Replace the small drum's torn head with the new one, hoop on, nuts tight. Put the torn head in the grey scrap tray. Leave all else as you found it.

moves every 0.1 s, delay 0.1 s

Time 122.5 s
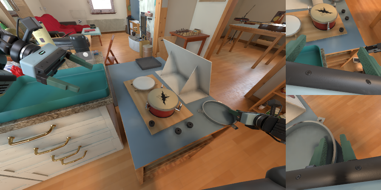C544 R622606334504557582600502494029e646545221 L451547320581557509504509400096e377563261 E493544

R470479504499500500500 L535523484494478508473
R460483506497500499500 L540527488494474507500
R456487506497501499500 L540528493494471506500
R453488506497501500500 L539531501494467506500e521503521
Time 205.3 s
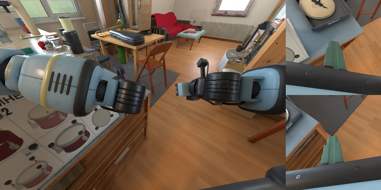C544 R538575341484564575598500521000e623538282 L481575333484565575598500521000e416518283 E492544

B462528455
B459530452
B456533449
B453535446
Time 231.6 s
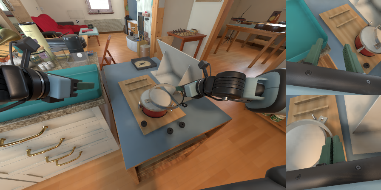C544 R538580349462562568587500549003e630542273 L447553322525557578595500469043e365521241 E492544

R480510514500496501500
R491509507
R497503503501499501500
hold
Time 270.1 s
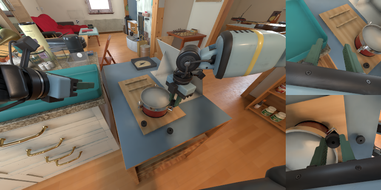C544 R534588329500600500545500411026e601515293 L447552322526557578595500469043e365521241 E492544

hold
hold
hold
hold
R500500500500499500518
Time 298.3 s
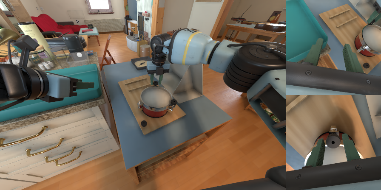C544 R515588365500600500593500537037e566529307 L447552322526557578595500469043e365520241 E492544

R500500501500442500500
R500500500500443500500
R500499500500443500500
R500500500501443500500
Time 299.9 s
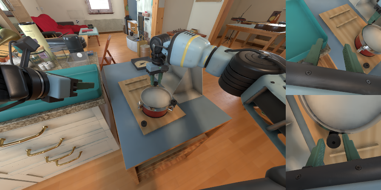C544 R515588366501600500411501454037e566534307 L447552322526557578595500469043e365521241 E492544

hold
hold
R500500500500504500500
R500500500500525500500
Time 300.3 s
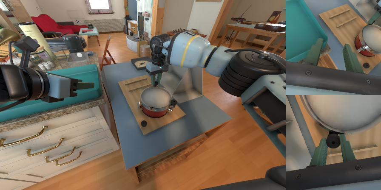C544 R515588366500600500412500453027e566534307 L447552322526557578595500469043e365521241 E492544

R500500500500546500500
R500500500500555500500
R500500500500557500500e499496500
R500500500499557500500
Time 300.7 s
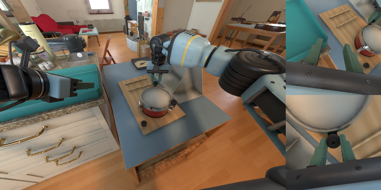C544 R515588366500600500400500509027e566534307 L447552322526557578595500469043e365521241 E492544

R500500500499557500500
R500500500500558500500
R500500500500557500500
R500500500500557501500
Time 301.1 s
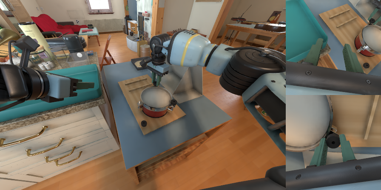C544 R515588366500600500444500583027e566532307 L447552322526557578595500469043e365521241 E492544

R500500500499558501500e499494500
R500500500499557500500
R500500500499557500500
R500500500499558500500
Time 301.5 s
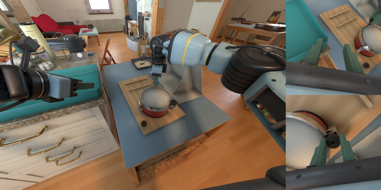C544 R515588366500600500527500596027e566531307 L447552322526557578595500469043e365521241 E492544

R500500500499558500500
R500500500499557501500
R500500500499557501500
R500500500499557501500
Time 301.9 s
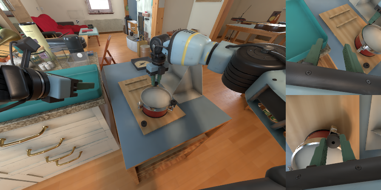C544 R515588366500600500591500541027e566530307 L447553322526557578595500469043e365521241 E492544

R500500500500557501500
R500500500500557501500
R500500501500557501500
R500500501500557501500e497494500
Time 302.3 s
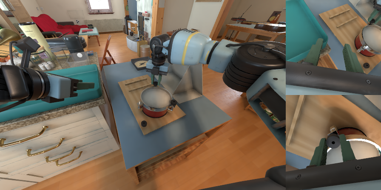C544 R515588366500600500590500456027e565529307 L447553322526557578595500469043e365521241 E492544

R500500500500558501500
R500500500500558501500
R500500500500557501500
R500500500500557501500
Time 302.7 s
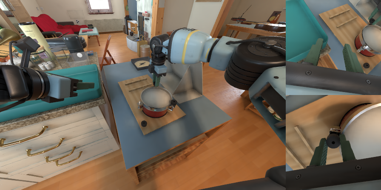C544 R515588366500600500523500403027e565527306 L447552322526557578595500469043e365521241 E492544

R500500500500554500510
R500500500500533500500
R500500500500511501500
hold
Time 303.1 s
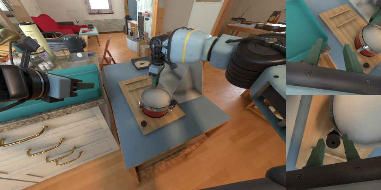C544 R515588366500600501452501412037e564525306 L447552322526557578595500469043e365521241 E492544

R500500500
hold
hold
R500500500500475500500
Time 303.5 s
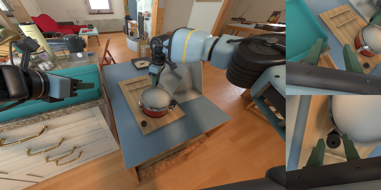C544 R515588366500600500452500412037e565525306 L447552322526557578595500469043e365521241 E492544

R500500500500451499500
R500500500501443499500
R499500500501442500500
R500500500500442500500e500501500
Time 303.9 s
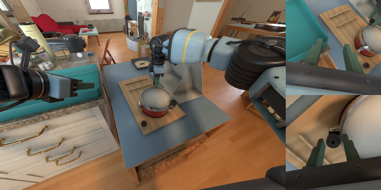C544 R515588366500600501520501402037e565527306 L447552322526557578595500469043e365521241 E492544

R500500500500442500500
R500499500500442500500
R501500500500442500500
R500500501501442500500
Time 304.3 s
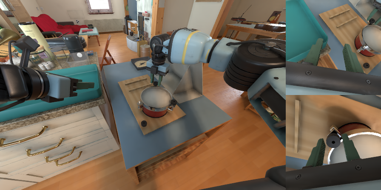C544 R515588366500600500593500464037e565529307 L447552322526557578595500469043e365521241 E492544

R500500500501443500500
R500500500501443500500
R500500500500442500500
R500500500500442500500
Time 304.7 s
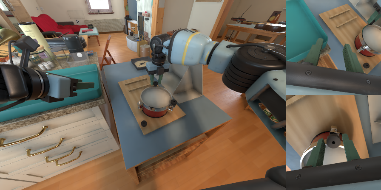C544 R515588366500600500592500540037e566530307 L447552322526557578595500469043e365521241 E492544

R500500500501442500500
R501500500501442500500e500498501
R501500500500442500500
R500500500500443500500
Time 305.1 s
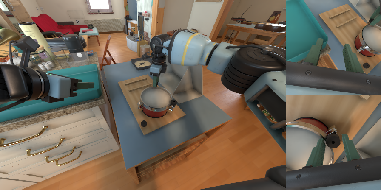C544 R515588366500600500527500596037e566531307 L447552322526557578595500469043e365521241 E492544

R500501500500442500500
R500500500501442500500
R500499500501446500500
R500500500500467500500
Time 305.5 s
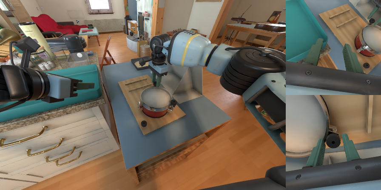C544 R515588366500600500443500582037e566532307 L447553322526557578595500469043e365521241 E492544

R500500500500489500463
hold
R500500500500500500500
hold
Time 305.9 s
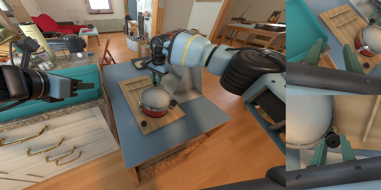C544 R515588366500600500428500569027e566533307 L447552322526557578595500469043e365521241 E492544

hold
R500500500
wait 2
R500500500500523500500
R500500500500546500500
R500500500499553500500
R500500500499553500500
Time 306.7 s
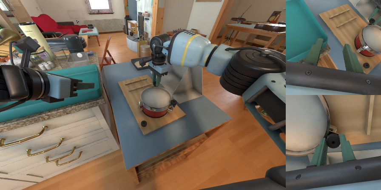C544 R515588366500600500456500590027e566532307 L447552322526557578595500469043e365521241 E492544

R500500500499553500500
R500500500499554500500e499494499
R500500500499554501500
R500500500499554501500
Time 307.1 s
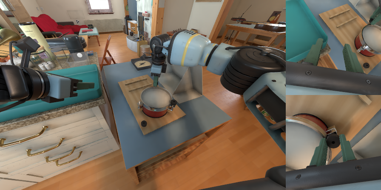C544 R515588366500600500535500594027e566531307 L447552322526557578595500469043e365521241 E492544

R500500500499553501500
R500500500499552501500
R500500500499545501500
R500500500499538501500
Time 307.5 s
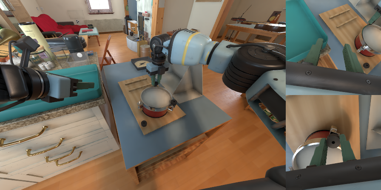C544 R515588366500600500592500539027e566530307 L447552322526557578595500469043e365521241 E492544

R500500500499535501500
R500500500500535501500
R500500500500535501500
R500500500500534501500
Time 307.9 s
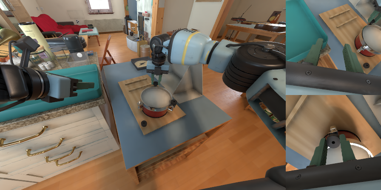C544 R515588366500600500599500484027e566529307 L447552322526557578595500469043e365521241 E492544

R500500500500534501500
R500499500500535501500
R500499500500534501500e499495500
R500499500500534501500
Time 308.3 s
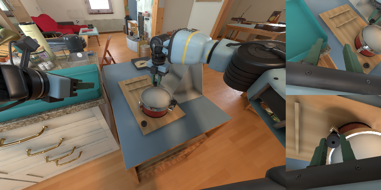C544 R515588366500600500577500436027e565528306 L447552322526557578595500469043e365521241 E492544

R500499500500535501500
R500499500500535501500
R500499500500534500500
R500499500500534500500
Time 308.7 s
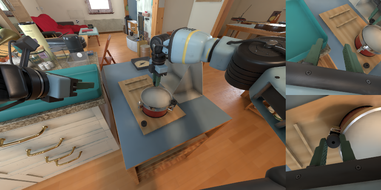C544 R515588366500600500534500406027e565527306 L447552322526557578595500469043e365521241 E492544

R500499500500535500500
R500499500500534500500
R500499500500534500500
R500499500500532500500
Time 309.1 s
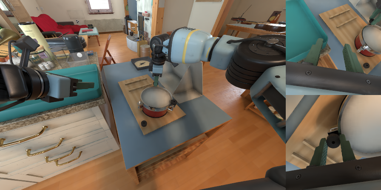C544 R515588366500600500482501402027e565526306 L447552322526557578595500469043e365521241 E492544

R500499500500521500500
hold
hold
hold
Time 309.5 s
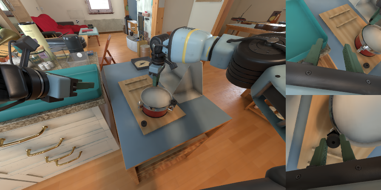C544 R515588366500600501453501411027e564525306 L447552322526557578595500469043e365521241 E492544

R500499500500501500510
hold
hold
hold
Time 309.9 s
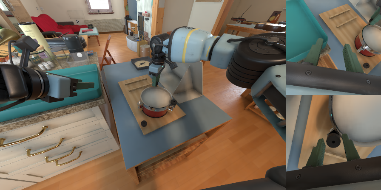C544 R515588366500600501453501412037e564525306 L447552322526557578595500469043e365521241 E492544

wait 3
R499501500499475500500
R499501500499450500500
R500500500500443500500e501502500
R501500500500442500500
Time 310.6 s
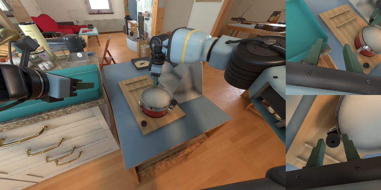C544 R515588366500600500499500400037e564527306 L447552322526557578595500469043e365521241 E492544

R501500500500442500500
R500500500501442500500
R500500500501443500500
R500500500500443500500
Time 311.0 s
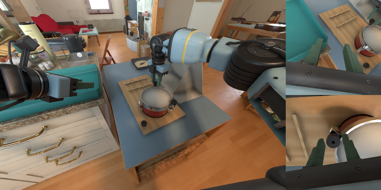C544 R515588366500600500569500428037e565528306 L447552322526557578595500469043e365520241 E492544

R500500500500442500500
R500501500501441500500e500499501
R500501500501442500500
R500499500500442500500
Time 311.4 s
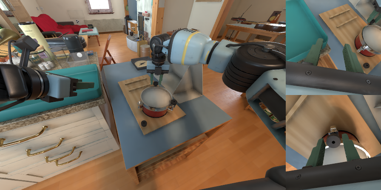C544 R515588366500600500600500508037e565529307 L447552322526557578595500469043e365521241 E492544

R500501500500443500500
R500500501501443500500
R500500500501442500500
R500500500500442500500
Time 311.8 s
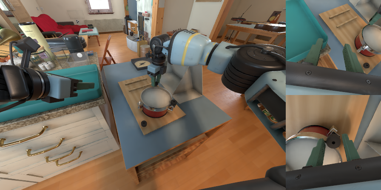C544 R515588366500600501547499588037e566531307 L447553322526557578595500469043e365521241 E492544

R500500500500442500500
R500500500500442500500
R500500500501442500500
R500501500501447500500
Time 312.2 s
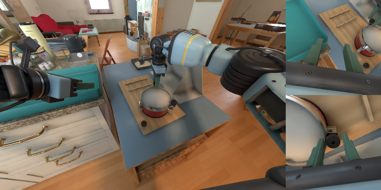C544 R515588366500600500471500596037e566532307 L447552322526557578595500469043e365521241 E492544

R500500500500467500500
R500500500500488500463
hold
R500500500
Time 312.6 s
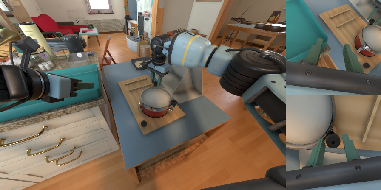C544 R515588366499600500427499569037e567533307 L447552322526557578595500469043e365521241 E492544

hold
hold
hold
R500500500500515500500
R500500500500530500500e498495500 Le500501500
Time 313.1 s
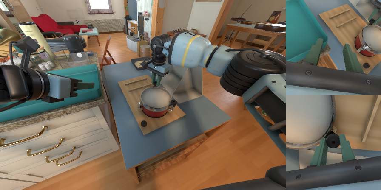C544 R515588366499600500429499571026e567533307 L447552322526557578595500469043e365521241 E492544

R499500500499535500500
R500500500500534500500
R500500500500490500500
R500500500500476500500
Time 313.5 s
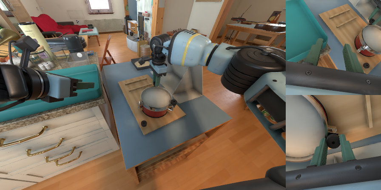C544 R515588366500600500464500593026e566532307 L447552322526557578595500469043e365521241 E492544

hold
R500500500
hold
R500500500501499500518
hold
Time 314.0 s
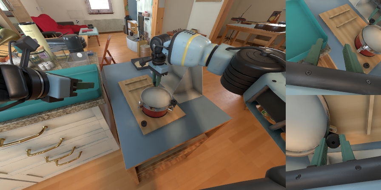C544 R515588366500600500448500585026e566532307 L447552322526557578595500469043e365521241 E492544

R500500500500499500500
hold
R500496500
R499485498
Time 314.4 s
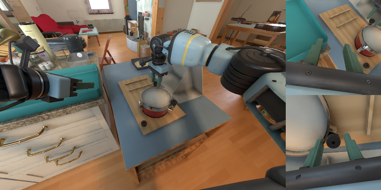C544 R515588366500600500447500585044e566532307 L447552322526557578595500469043e365521241 E492544

R497479492500493500500
R494485480500475500500
R491493470500460500500
R488499463500454500500
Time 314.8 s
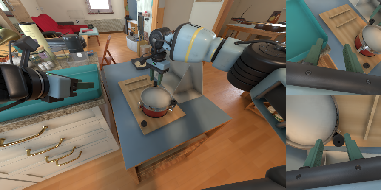C544 R513581360500600500427500568044e569529306 L447552322526557578595500469043e365521241 E492544

R487503460500451500500e517498497
R486504459500450500500e514498497
R487504460500450500500
R487504460499450500500
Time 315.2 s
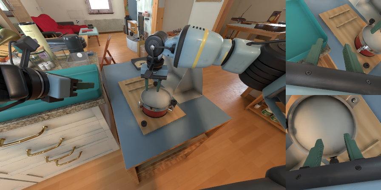C544 R508582342499600501400499500044e576528305 L447552322526557578595500469043e365521241 E492544

R487504459499451499500
R487504459500451499500
R487506461500450500500e497502501
R488509465499450500500e497503501
